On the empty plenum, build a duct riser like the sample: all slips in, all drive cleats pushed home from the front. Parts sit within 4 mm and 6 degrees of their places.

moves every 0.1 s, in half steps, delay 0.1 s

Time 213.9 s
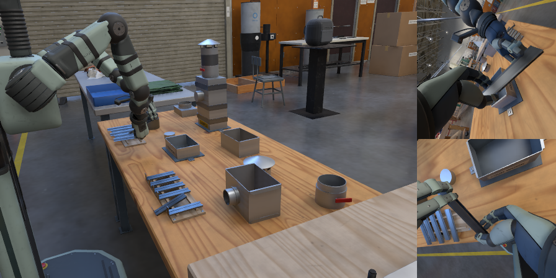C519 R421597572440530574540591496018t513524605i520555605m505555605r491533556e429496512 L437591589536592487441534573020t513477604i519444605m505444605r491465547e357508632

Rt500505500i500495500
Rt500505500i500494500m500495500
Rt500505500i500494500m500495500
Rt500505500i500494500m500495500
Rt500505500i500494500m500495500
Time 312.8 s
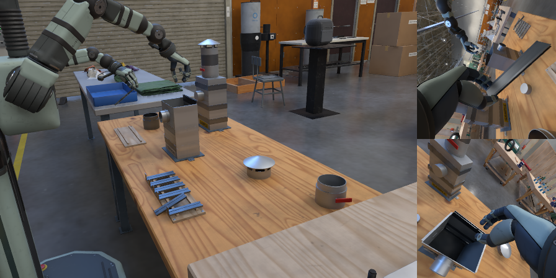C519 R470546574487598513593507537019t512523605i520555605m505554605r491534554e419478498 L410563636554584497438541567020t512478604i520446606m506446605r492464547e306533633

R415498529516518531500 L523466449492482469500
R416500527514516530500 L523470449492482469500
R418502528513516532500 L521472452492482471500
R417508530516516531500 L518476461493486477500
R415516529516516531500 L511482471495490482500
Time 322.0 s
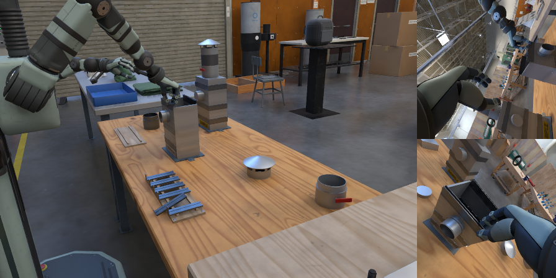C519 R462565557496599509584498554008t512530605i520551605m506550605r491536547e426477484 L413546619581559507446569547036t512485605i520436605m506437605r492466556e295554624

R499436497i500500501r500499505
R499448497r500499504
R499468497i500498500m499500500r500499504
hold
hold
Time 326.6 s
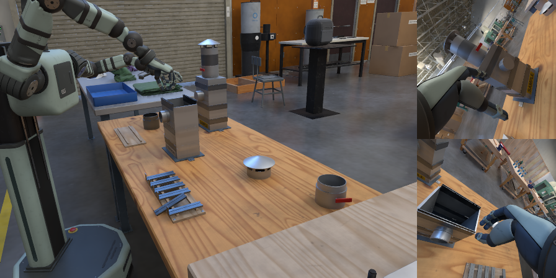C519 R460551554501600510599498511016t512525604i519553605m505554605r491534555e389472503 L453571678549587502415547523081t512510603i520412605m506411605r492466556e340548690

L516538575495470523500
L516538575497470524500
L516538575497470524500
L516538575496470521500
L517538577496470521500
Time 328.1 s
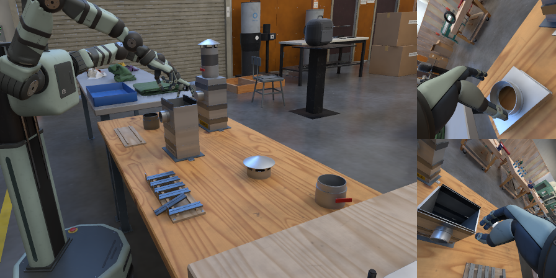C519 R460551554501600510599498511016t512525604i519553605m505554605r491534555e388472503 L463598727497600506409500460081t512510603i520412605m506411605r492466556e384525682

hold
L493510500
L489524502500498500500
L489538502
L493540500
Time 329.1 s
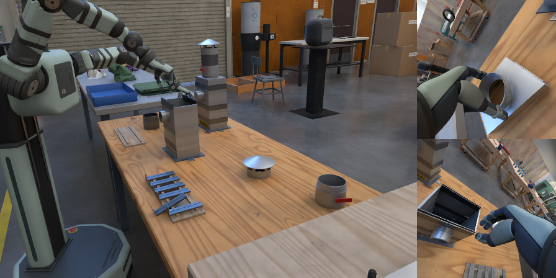C519 R460551554501600510599498511016t512525604i519553605m505554605r491534555e388472503 L461609728497600506409500459081t512510603i520412605m506411605r492466556e385530682

Lt500495501i500502501m500501500
Lt500491501i500505501m500504500
hold
Lt500499500i500505500m500505500
Li500499500m500505500
hold
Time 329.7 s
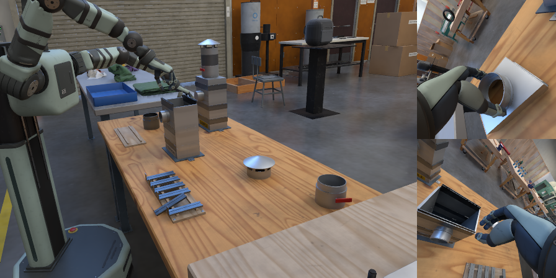C519 R460551554501600510599498511016t512525604i519553605m505554605r491534555e388472503 L461609728497600506409500459077t513505604i520415605m506415605r492466556e385530682

Lt500485502i499505501r500500499
Lt501473501i499513502m500508500r500500497
Lt501464499i499517502m499514500
hold
Lt501468499i499516502m500515500r500500498
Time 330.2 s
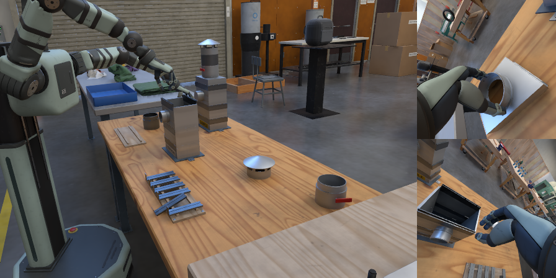C519 R460551554501600510599498511016t512525604i519553605m505554605r491534555e388472503 L461609728497600506409500459074t513502605i520416605m505416605r492466553e385530682

Lr500500498
Lr500500498
hold
Lt501468498r500500498
hold
hold
L498494499r500499498
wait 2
L498494496
L496484495r500499499
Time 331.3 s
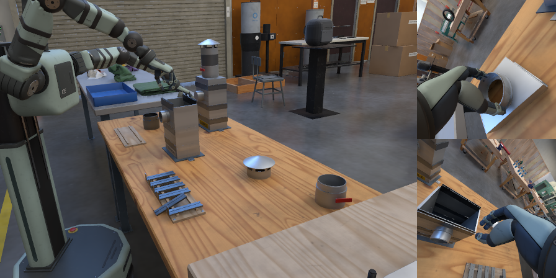C519 R460551554501600510599498511016t512525604i519553605m505554605r491534555e388472503 L461609728497600506409500459074t513502604i520416605m506416605r492465548e385530681

L497464498
L495442492
L492418483
L487408468498502499500
L482410450498504499500
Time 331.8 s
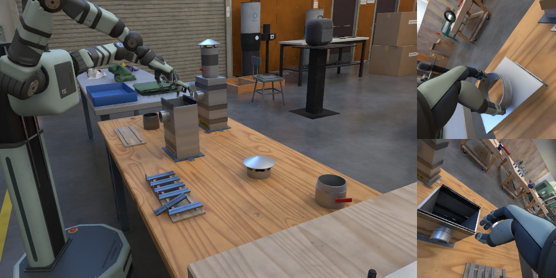C519 R460551554501600510599498511016t512525604i519553605m505554605r491534555e388472503 L461598727497600506409500459073t512502604i520416605m506416605r492464547e381524683

L477426428500504500500
L471450408502506501500
L468474399500508500500
L468488394499508502500
L468496394499508502500
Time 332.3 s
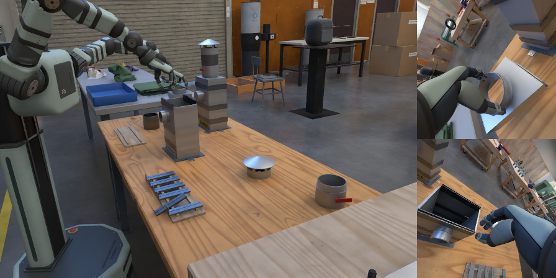C519 R460551554501599510599498511016t512525604i519553605m505554605r491534555e388472503 L455582706498600506407501464073t512502604i520416605m506416605r492464547e366519688

L467498396500508500500
L470498410500506500500
L475496427499504502500e503500499
L484496451
hold
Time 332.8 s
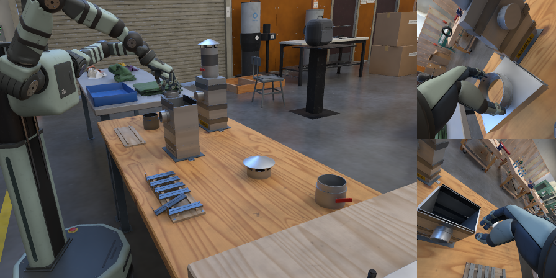C519 R460551554501600510599498511016t512525604i519553605m505554605r491534555e388472503 L448582683498600507405501469073t512502604i520416605m506416605r492464547e361522690

L496496495500502500500
hold
hold
B500497504
L499496497 B500487514
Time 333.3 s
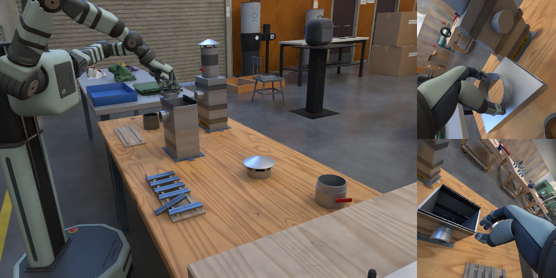C519 R460551554501600510599498511016t512525604i519553605m505554605r491534555e388472503 L447582679498600506405500470073t512502604i520416605m506416605r492464547e361522690

B500474529
B501461543
B502451554
B502444562
B503440566
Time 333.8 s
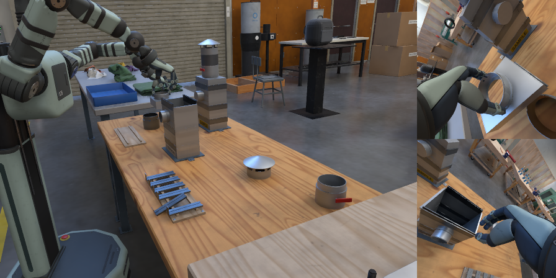C519 R461551554500600510597498524016t512525604i519553605m505554605r491534555e396472494 L432582677497600506409500458073t512502604i520416605m506416605r492464547e346522677

B503439568
B503442565
B502448558
B501458547
B501469535
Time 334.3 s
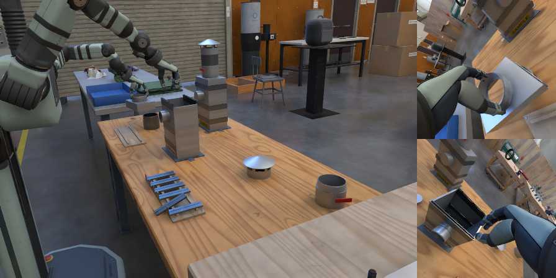C519 R463551555497599510588498547016t512525604i519553605m505554605r491534555e415472482 L405582666496600505422500437073t512502604i520416605m506416605r492464547e322522646

B500482520
hold
hold
hold
hold
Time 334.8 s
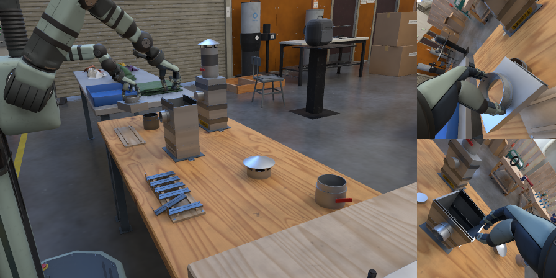C519 R464551555496599509585498553016t512525604i519553605m505554605r491534555e420472479 L398582662495600505427500432073t512502604i520416605m506416605r492464547e316522636

Lt502469499m499516500
hold
hold
hold
R498504489500492500500t500499500i500502500m500501500 L512484481500502500500
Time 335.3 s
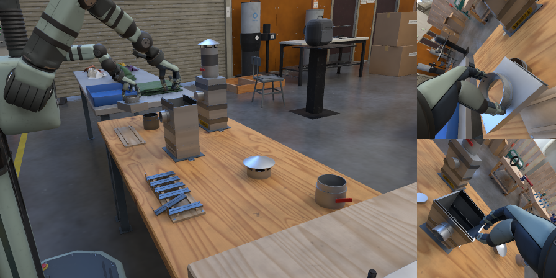C519 R464551555496599509585498553016t512525604i519553605m505554605r491534555e420472478 L398582663495600505426500432073t513502605i520416605m505416605r492464547e316522636

R495510478500482500500t500495500i500505500m500505500 L526470460
R495516466501474498500t500492500i500508500m500508500 L540458440502504501500
R497520460499470497500 L549452431502506501500
R494522461499468497500 L552448426500506500500
R491522461498466499500 L554448427500506500500
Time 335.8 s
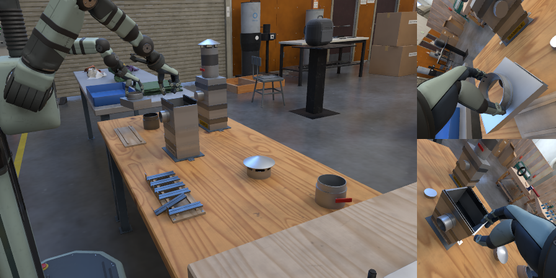C519 R463554550496600508574497567029t512519605i519560605m505560605r491534555e424474470 L406574652495600506424500435073t513502605i520416605m505416606r492464547e325511635

R491520461498464499500 L554448427500506500500
R493522460499464497500 L555446426500506500500
R493524460499466497500 L555446426500506500500
R493526460498466499500 L555446426500508500500e563456464
R493530460498464499500 L555446426500508500500
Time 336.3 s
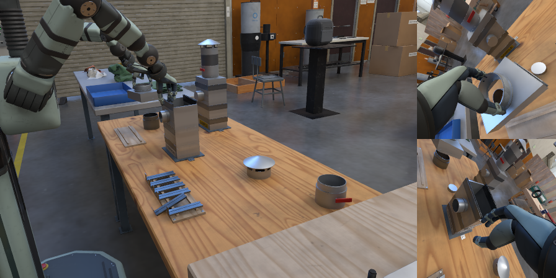C519 R461560540496600506551497586032t512517604i519561605m505562605r491534555e428478457 L421562634496600506421500439074t513502605i520416605m505416606r492464547e342494627

R494538461499464497500 L554448427500506500500
R494546461498466499500 L554446427500506500500t500469499m501516500
R493552460498466499500 L555448426500506500500
R493560460499464497500 L557452425501506498500
R491566461499464497500 L558460423501508498500
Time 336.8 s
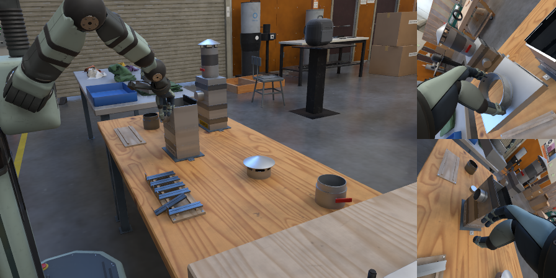C519 R460573529497600503516497599032t512517604i519561605m505562605r491534555e433486449 L438547611495600506417499445073t512502604i520416605m506416606r492464547e358483614

R493570462498466499500 L560472422500508500500
R493572462498466499500e529544499 L561480420498508499500e565498439
R493570462499466497500 L561490420499508497500
R490570463499464497500 L561500420501508498500
R491566466499466497500 L558504421500506500500
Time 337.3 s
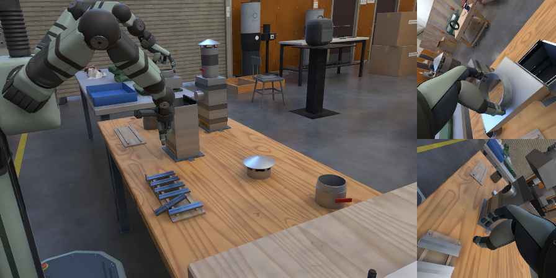C519 R459590519498600502486498599032t512517604i519561605m505562605r491534555e440497448 L454541592496600505413499450074t512502604i520416605m506416606r492464547e374479597

R493562467499470497500 L552510429500506500500t502469499i498516502
R494550472499476497500 L535522453
R493536481498482499500 L514530478
R495518492498490499500 L500522496499502497500
R496506500 L496508502
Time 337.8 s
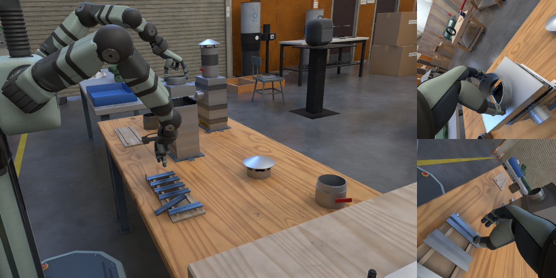C519 R458608510499600501458499591032t512517604i519561605m505562605r491534555e445505452 L468547573496600506411499455074t512502604i520416605m506416606r492464547e386483583

R496500500500498500500
L497498498500500500500
L498498499
Lt503469499m499516500
hold
